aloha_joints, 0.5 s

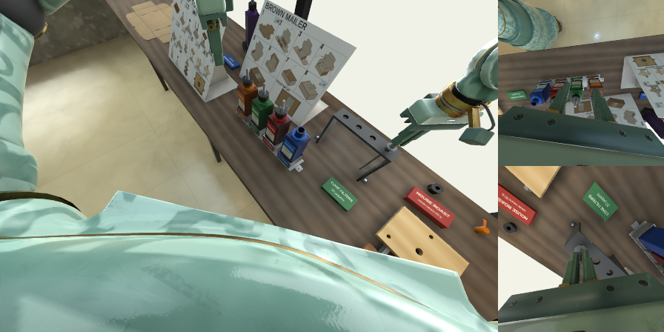R joints 92 62 -88 108 122 -108 65, 450 -317 205, 0 1 -100, -26 97 1, 7. L joints 104 36 -81 93 143 -129 44, 500 178 332, 0 0 -100, 87 49 0, 40. Torso joints 353. Base. Camera 121 13 567, 42 10 -90, 22 -97 0
[1.809, 0.627, -1.409, 1.619, 2.499, -2.254, 0.765, 0.36, 1.610, 1.089, -1.543, 1.892, 2.133, -1.876, 1.139, 0.06, 0.353, 0.000, 0.000, 0.000]

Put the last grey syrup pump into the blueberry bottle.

[1.808, 0.627, -1.409, 1.619, 2.498, -2.254, 0.765, 0.36, 1.920, 1.056, -1.555, 1.836, 2.517, -2.184, 1.300, 0.06, 0.353, 0.000, 0.000, 0.000]
